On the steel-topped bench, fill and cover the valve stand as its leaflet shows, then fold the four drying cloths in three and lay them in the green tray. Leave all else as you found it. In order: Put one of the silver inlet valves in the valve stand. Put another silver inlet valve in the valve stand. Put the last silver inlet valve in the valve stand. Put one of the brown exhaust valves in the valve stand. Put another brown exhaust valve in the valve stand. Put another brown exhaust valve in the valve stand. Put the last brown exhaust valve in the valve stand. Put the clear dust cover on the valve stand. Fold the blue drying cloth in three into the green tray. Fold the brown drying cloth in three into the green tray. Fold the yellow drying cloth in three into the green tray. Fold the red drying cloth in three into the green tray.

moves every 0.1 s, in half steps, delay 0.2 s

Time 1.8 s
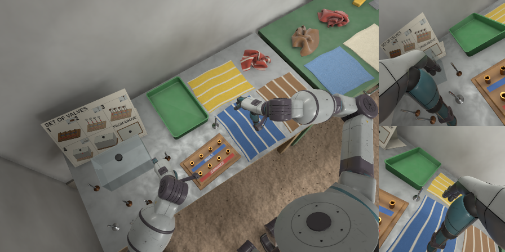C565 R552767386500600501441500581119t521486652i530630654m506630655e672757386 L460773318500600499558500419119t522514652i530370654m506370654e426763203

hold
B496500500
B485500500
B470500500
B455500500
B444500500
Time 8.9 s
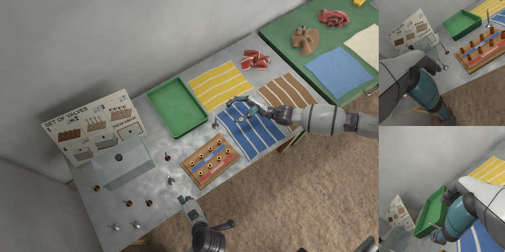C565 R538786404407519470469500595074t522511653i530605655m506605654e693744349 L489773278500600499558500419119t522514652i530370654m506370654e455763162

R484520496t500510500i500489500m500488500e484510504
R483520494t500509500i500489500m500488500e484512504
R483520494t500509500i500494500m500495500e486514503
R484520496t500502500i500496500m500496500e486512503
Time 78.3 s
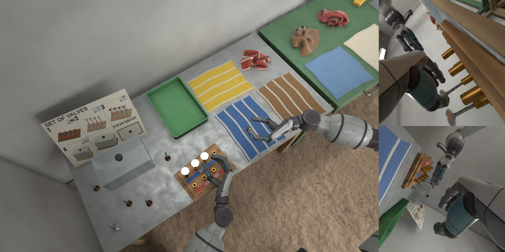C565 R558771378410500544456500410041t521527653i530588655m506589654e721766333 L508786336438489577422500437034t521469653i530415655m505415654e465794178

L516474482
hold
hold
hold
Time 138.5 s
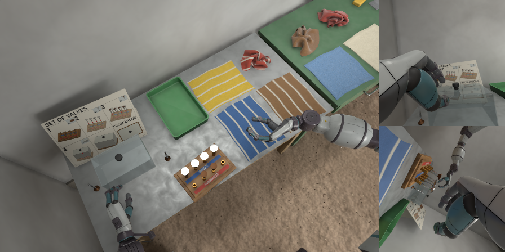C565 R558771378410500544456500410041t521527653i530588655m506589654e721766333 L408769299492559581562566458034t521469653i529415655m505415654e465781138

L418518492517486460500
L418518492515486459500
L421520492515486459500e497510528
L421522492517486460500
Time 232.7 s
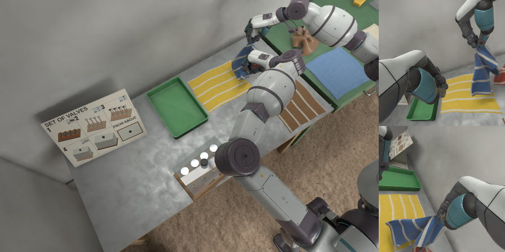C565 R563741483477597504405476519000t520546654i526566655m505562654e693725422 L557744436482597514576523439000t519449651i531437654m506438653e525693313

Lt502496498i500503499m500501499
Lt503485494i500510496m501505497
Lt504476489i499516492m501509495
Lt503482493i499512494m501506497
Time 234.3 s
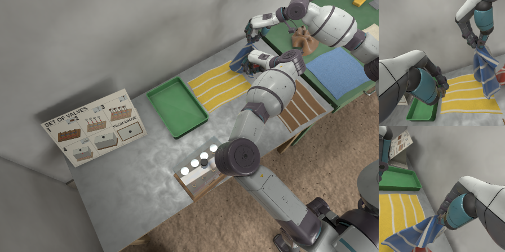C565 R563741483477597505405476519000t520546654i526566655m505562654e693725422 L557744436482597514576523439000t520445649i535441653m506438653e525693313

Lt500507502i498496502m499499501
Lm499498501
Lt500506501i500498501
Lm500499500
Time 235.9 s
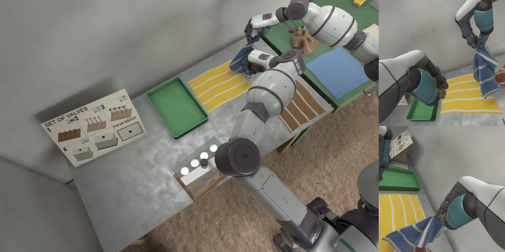C565 R563741483477597505405476519000t520546654i526566655m505562654e693725422 L557744436482597514576523439000t520451651i532436655m505436654e525693313

Lt504475490i498517492m501509495
Lt503482493i499512494m501506496
Lt501492497i497506498m501503499
Lt500501500i496499500m501500500
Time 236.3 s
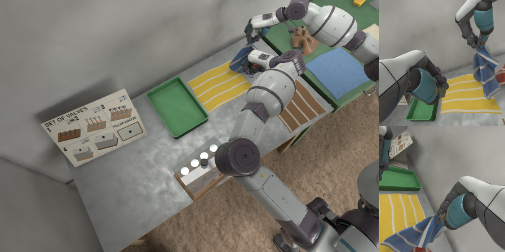C565 R563741483477597505405476519000t520546654i526566655m505562654e693725422 L557744436482597514576523439000t520445649i534440653m505439653e525693313

Lt500508502i498496502m500498501
Lt500507502
Li500498501
hold
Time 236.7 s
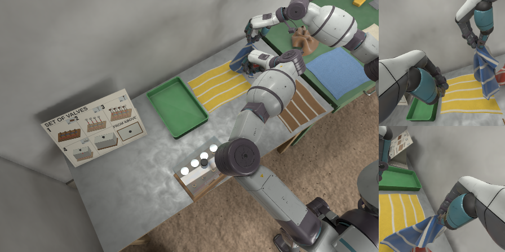C565 R563741483477597505405476519000t520546654i526566655m505562654e693725422 L557744436482597514576523439000t519447650i532437654m506437654e525693313

Lt501493498i499505498m500502499
Lt503482493i499512494m500506497
Lt504475490i498517492m501508496
Lt503482493i498512494m501506497
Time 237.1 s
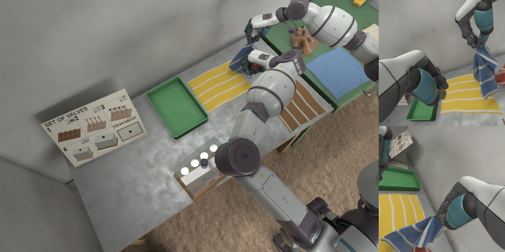C565 R563741483477597505405476519000t520546654i526566655m505562654e693725422 L557744436482597514576523439000t520450651i532437654m506437654e525693313

Lt502491497i497505498m501503499
Lt501500500i496498501m500501500
Lt500507502i498495502m499499501
Lm499499500
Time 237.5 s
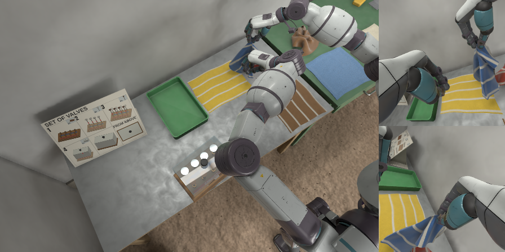C565 R563741483477597505405476519000t520546654i526566655m505562654e693725422 L557744436482597514576523439000t519445649i533439653m506437654e525693313

Lt500506501
Lm500499500
Lt501497499i500503499m500501500
L503502500504496499500t502500500i500499500m500497500
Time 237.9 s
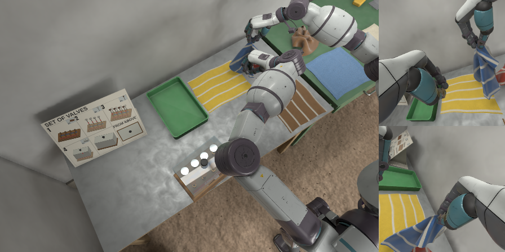C565 R563741483477597505405476519000t520546654i526566655m505562654e693725422 L557744436482597514576523439000t519451651i532435655m505436654e525693313

L506504500507492496500t501513502i500485502m500485501
L511508500513486493500t501527503i502472502m500472501
L516510499517482491500t500527502i500474501m501477501
L520514500520480489500i499481499m501485500
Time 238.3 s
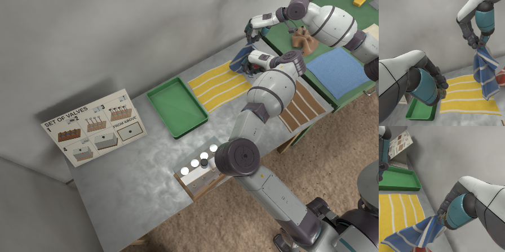C565 R563741483477597505405476519000t520546654i526566655m505562654e693725422 L557744436483597517578524443008t520457652i532429656m505428655e525694313

L521516499520478489500t501507499i498492498m501492499e504508510
L521516499520478489500t501501500i498497499m500496499
L520514500520478489500
L520514500520478489500
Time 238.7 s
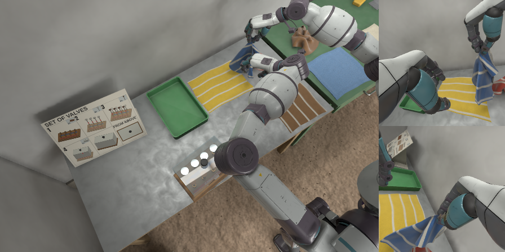C565 R563741483477597505405476519000t520546654i526566655m505562654e693725422 L561747436487595528588524458052t521479653i531406655m506407655e526696315

L520516500520478489500
L520518500520478489500
L520520503520478489500
L521524507521478490500e513522524
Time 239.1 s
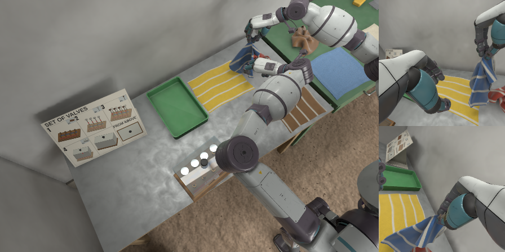C565 R563741483477597505405476519000t520546654i526566655m505562654e693725422 L566749437489591540594522476052t521478653i530405655m506406654e526701318

L520532514523478489500e516524527
Re500494500 L516540518520478489500
L513544524520478489500
L513550527520478489500
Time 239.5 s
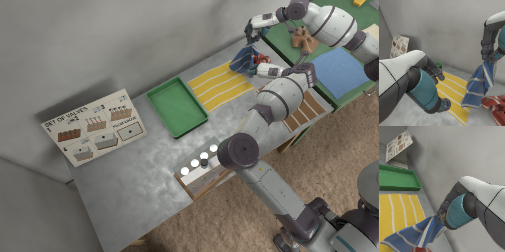C565 R563741483477597505405476519000t520546654i526566655m505562654e693725422 L570754439489585552598516494052t521478653i530405655m506406654e529706323

L513550530520480489500
L511550531518480490500e524544535
L509548531517482491500e524540532
L506544531516484493500e521538527
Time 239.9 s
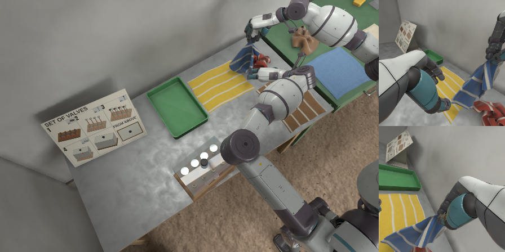C565 R563741483477597505405476519000t520546654i526566655m505562654e693724422 L572764445488578561599508510052t521478653i530405655m506406654e533715330

L500540528511488494500e517536523
L497532525507492496500e516528518
L493526521506494497500e510524513
L494514517506496497500e509510508
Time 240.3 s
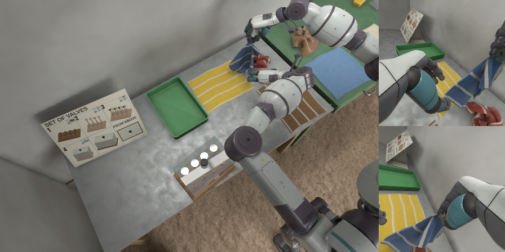C565 R563741483477597505405476519000t520546654i526566655m505562654e693724422 L573772451485573567598502520052t521478653i530405655m506406654e537723335

L497516511e506510506
Rm502490495 L499504510503498500500e504506504
Le503504503
hold
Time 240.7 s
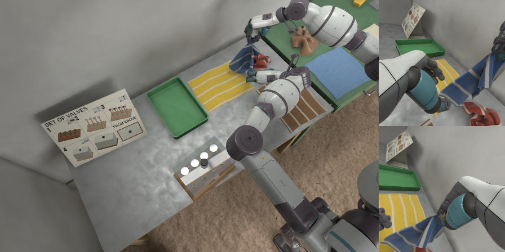C565 R563741483477597505405476519000t520546654i526566655m505562654e693724422 L572775455484571568597500523052t521478653i530405655m506406654e538724337

hold
L500502497
hold
hold
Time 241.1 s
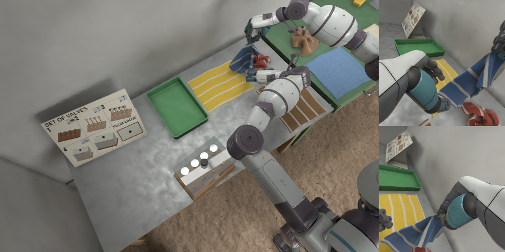C565 R563741483477597505405476519000t520546654i526566655m506562655e693724422 L572775455483571569597500524052t521478653i530405655m506406654e538725337

hold
hold
L496502504
L492506511
L487512516
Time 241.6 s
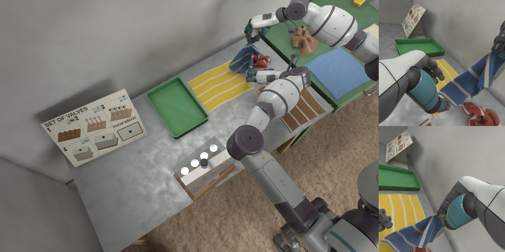C565 R563741483477597505405476519000t520546654i526566655m506562655e693724422 L572776455483571569597500524052t521478653i530405655m506406654e538725337

L486514517
L484514518
L484514518
L487512516
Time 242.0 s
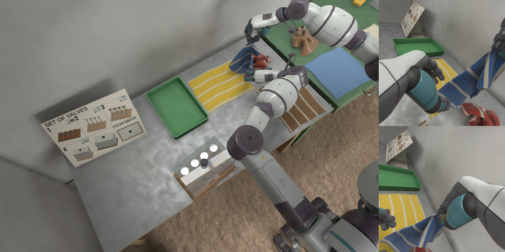C565 R563741483477597505405476519000t520546654i526566655m506562655e693724422 L569778458483571569597500524052t521478653i530405655m506406654e539727338

L489510514e504502504
hold
hold
hold
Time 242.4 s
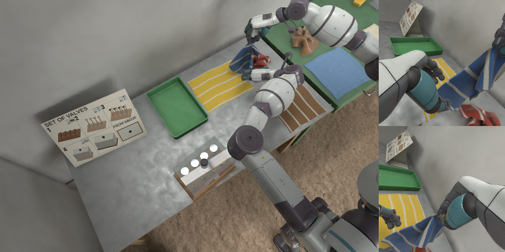C565 R563741483477597505405476519000t520546654i526566655m506562655e693725422 L566780461483571569597500524052t521478653i530405655m506406654e539728338

Lt500497500i500503500m500501500
Lt500494500i500506500m500505500
Li500506500
Lt500495500i500506500m500505500
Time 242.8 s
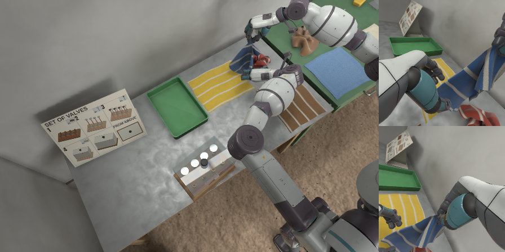C565 R563741483477597505405476519000t520546654i526566655m506562655e693724422 L566780461483571569597500524050t521477653i530407655m506406654e539728338

Lt500496500i500506500m500505500
L500500500t500496500i500506500m500505500
Lt500496500i500506500m500505500
Lt500496500i500506500m500505500
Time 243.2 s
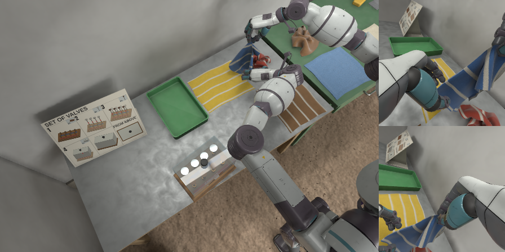C565 R563741483477597505405476519000t520546654i526566655m506562655e693724422 L566780461483571569597500524037t521471653i530415655m506413654e539728338

Lt500496500i500506500m500505500
Lt500495500i500507500m500505500
Lt500495500i500507500m500505500
Lt500495500i500507499m500505500
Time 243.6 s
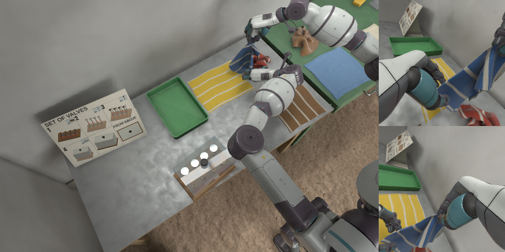C565 R563741483477597505405476519000t520546654i526566655m506562655e693724422 L566780461483571569597500524025t521467653i530422655m506419654e539728338

Lt500495500i500507499m500505500
Lt500495500i500506500m500505500
Lt500495500m500505500
Lt500495500i500505500m500505500
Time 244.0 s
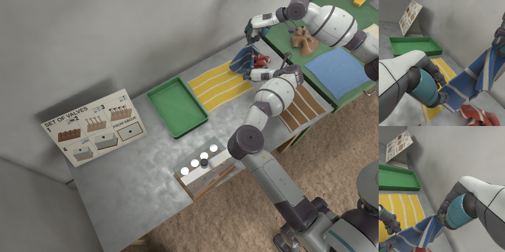C565 R563741483477597505405476519000t520546654i526566655m506562655e693724422 L566780461483571569597500524012t522461653i530430654m506425654e539728338

Lt500495500i500506499m500505500
Lt500495500i500506499m500505500
Lt500495500m500505500
Lt500493499m500505500
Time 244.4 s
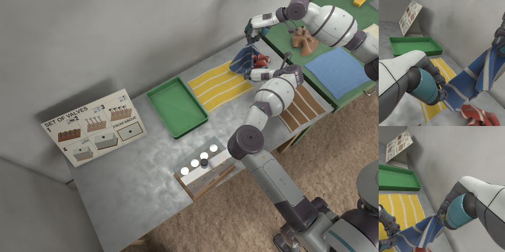C565 R563741483477597505405476519000t520546654i526566655m506562655e693724422 L566780461483571569597500524001t522455654i530436655m506431654e539728338

Lt500492499m500505500
Lt500492498i499505498m500502499
Lt501481493i499513495m501505497
Lt503470488i498521491m501508495
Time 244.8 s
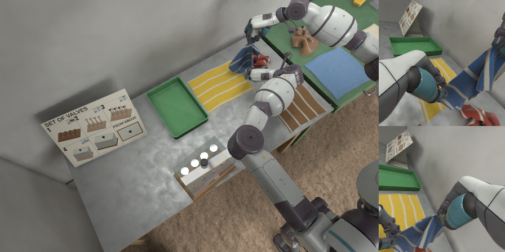C565 R563741483477597505405476519000t520546654i526566655m506562655e693724422 L566780461483571569597500524000t522454654i530435655m506437655e539728338

Lt503467486i498524490m501510495
Li496523490
Li492520491
Li494522490
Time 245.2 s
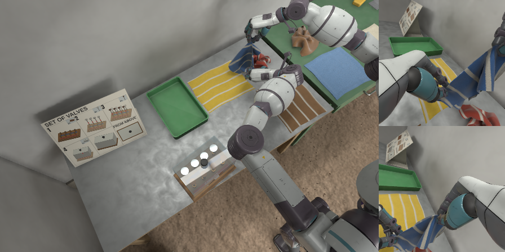C565 R563741483477597505405476519000t520546654i526566655m506562655e693724422 L566780461483571569597500524000t522451654i535437655m506439653e539728338

hold
hold
Li496522490
hold
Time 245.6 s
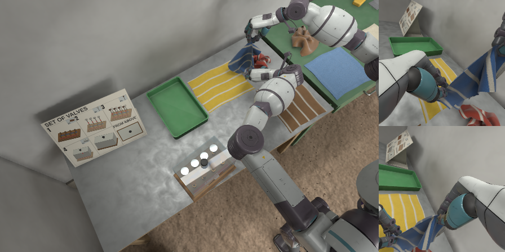C565 R563741483477597505405476519000t520546654i526566655m506562655e693724422 L566780461483571569597500524000t521451654i533436655m506438654e539728338

hold
Lm501508496
Li498523490
hold
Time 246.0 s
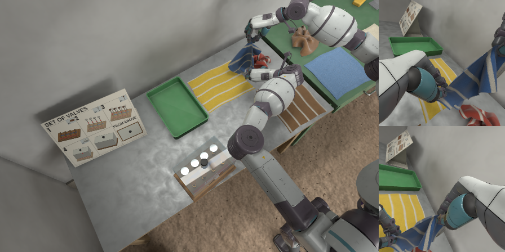C565 R563741483477597505405476519000t520546654i526566655m506562655e693724422 L566780461483571569597500524000t520451653i530436655m506438654e539728338

hold
hold
hold
hold
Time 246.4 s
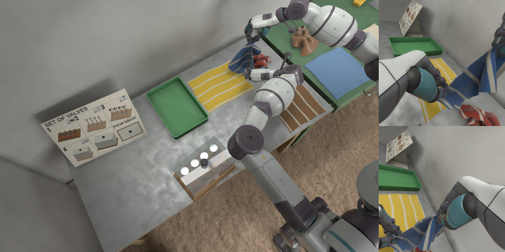C565 R563741483477597505405476519000t520546654i526566655m506562655e693724422 L566780461483571569597500524000t520451654i531436655m506438654e539728338

L499498496497502500500
L497494492494506503500
L496486484490510504500
L494482480487512507500
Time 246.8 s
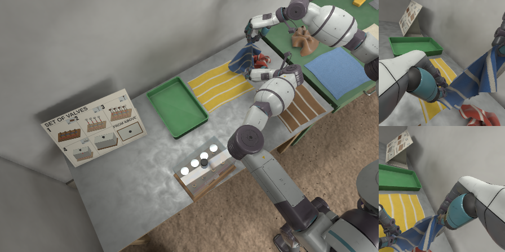C565 R563741483477597505405476519000t520546654i526566655m506562655e693724422 L566780461484572568597500523000t520451654i531436655m506438654e538727338

L491476475484514507500
L493474473482516510500
L491470472479518510500e480458475
L491468475479520510500e483456475
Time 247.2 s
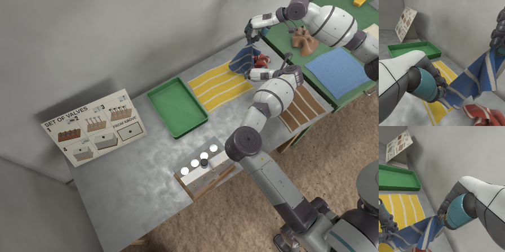C565 R563741483477597505405476519000t520546654i526566655m506562655e693724422 L565776456486577562599507514000t520451654i531436655m506438654e535722334

L490466476479520510500e484458476
L491470475479518510500e483466475
L490462479480518509500e487460476
L491466477480518509500
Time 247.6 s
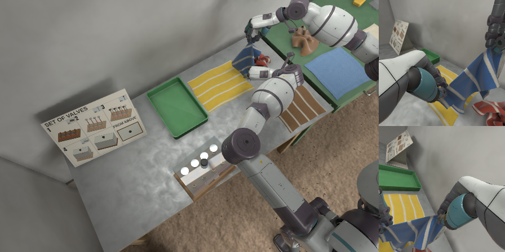C565 R563741483477597504405476519000t520546654i526566655m506562655e693724422 L563771450488584552599515499000t520451654i531436655m506438654e531714329

L490462482479518510500
L493462484479520510500
L491462486479520510500
L491460486482518510500e497462480
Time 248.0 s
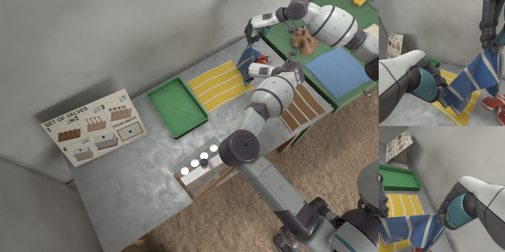C565 R563741483477597505405476519000t520546654i526566655m506562655e693724422 L562764446488590541597520484000t520451654i531436655m506438654e530707325

L493460487482518510500e500464483
L493458490480518509500e501466484
L494460492479518510500e504468487
L493458493479518510500e504470487
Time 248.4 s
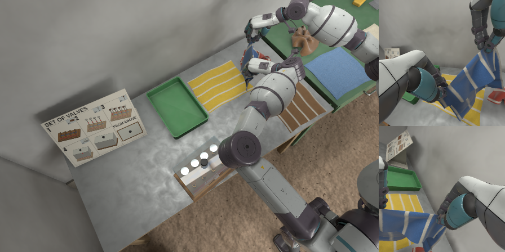C565 R563741483477597504405476519000t520546654i526566655m506562655e693724422 L560756443486594530592524468000t520451654i531436655m506438654e529700321

L496464496482518510500e506476492
L494466497484516507500e506476492
L496472499487512507500
L496476499489510506500
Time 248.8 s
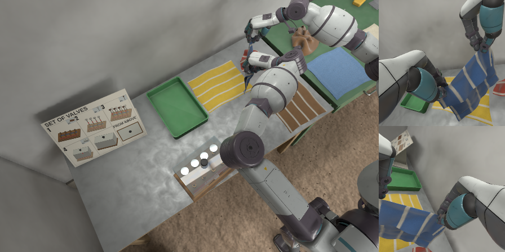C565 R563741483477597504405476519000t520546654i526566655m506562655e693724422 L559748441483597519586524454000t520451654i531436656m506438654e531695320

L499484499493508504500
L497488500494506503500
L499494499
hold
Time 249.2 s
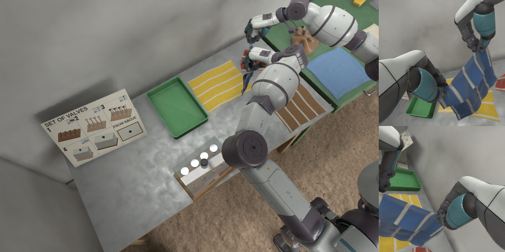C565 R563741483477597504405476519000t520546654i526566655m506562655e693724422 L558744441480597513581524447000t520451654i531436656m506438654e532692319

hold
hold
hold
hold
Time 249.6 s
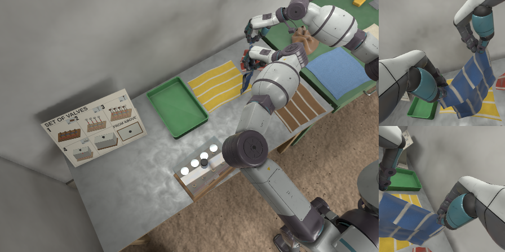C565 R563741483477597504405476519000t520546654i526566655m506562655e693724422 L558743441480597512581523446000t520451654i531436656m506438654e532692319

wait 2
L499500501
L500502503
L500502503
hold
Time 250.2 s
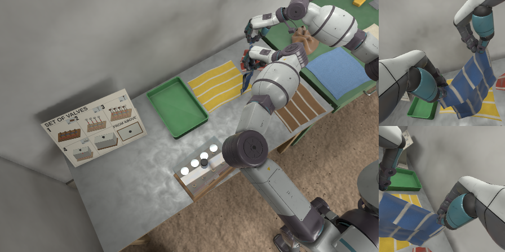C565 R563741483477597504405476519000t520546654i526566655m506562655e693724422 L558743441480597512581523446000t520451654i531436656m506438654e532692319

hold
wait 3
B500499501
B502496504
B504492509
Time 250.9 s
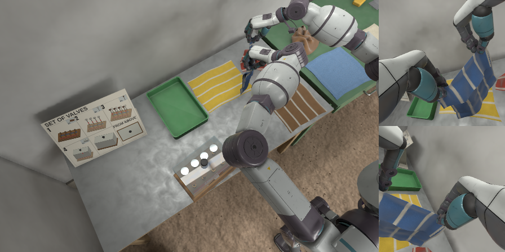C565 R563741483477597504405476519000t520546654i526566655m506562655e693724422 L558743442480597512581523446000t520451654i531436656m506438654e532693320

B506488515
B507484519
B509480524
B511476528
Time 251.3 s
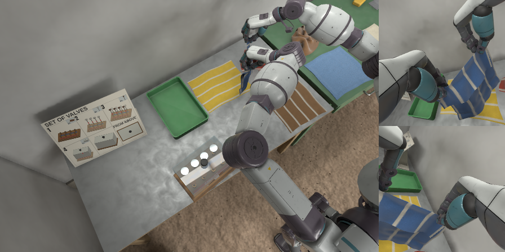C565 R557741483476597504404476515000t520546654i526566655m506562655e690724427 L553743442480597512583523449000t520451654i531436656m506438654e532693319

B513473532
B514470535
B515468538
B517465541
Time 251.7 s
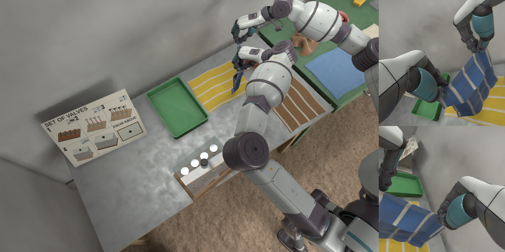C565 R543741483476597502403476507000t520546654i526566655m506562655e680724439 L543743441479597510587523456000t520451654i531436656m506438654e532693317

B518463544
B519462546
B519461548
B520460548
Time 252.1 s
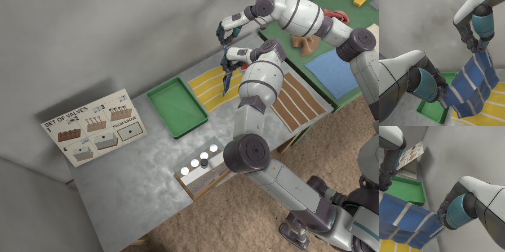C565 R523741481476597499403476495000t520546654i526566655m506562655e665724453 L529743440478597507592523467000t520451654i531436656m506438654e533693315

B520459549
B520459549
B520459549
B519460547
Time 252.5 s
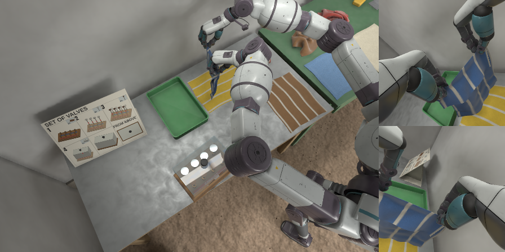C565 R502741476477597495404476482000t520546654i526566655m506562655e646724468 L512743435477597504595523480000t520451654i531436656m506438654e534693313

B519462545
B518463544
B517465542
B515468539
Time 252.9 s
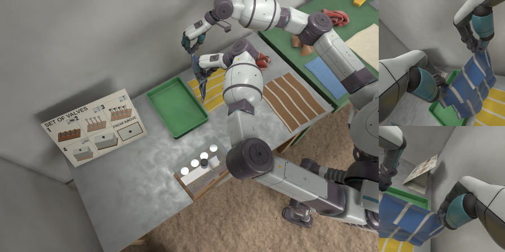C565 R482741469478597492408476470000t521547653i526566655m506562655e626724479 L498744430477597501597523492000t520451654i531436656m506438654e535693311

B514471535
B513473531
B511476528
B509480524
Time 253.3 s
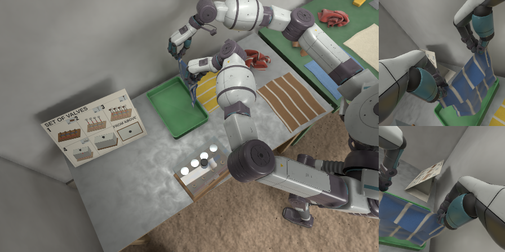C565 R467741461478597490411476461000t521547653i526566655m506562655e609724486 L487744424477597499597523502000t520451654i531436656m506438654e536693309

B507484519
B505488514
B504492509
Rt504531487
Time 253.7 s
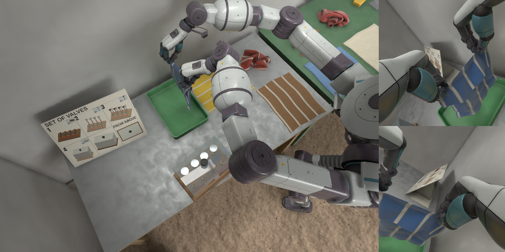C565 R459741456479597489413476456000t521547653i526566655m506562655e600724489 L481744420477597497597523508000t520451654i531436656m506438654e537693308

hold
hold
hold
hold
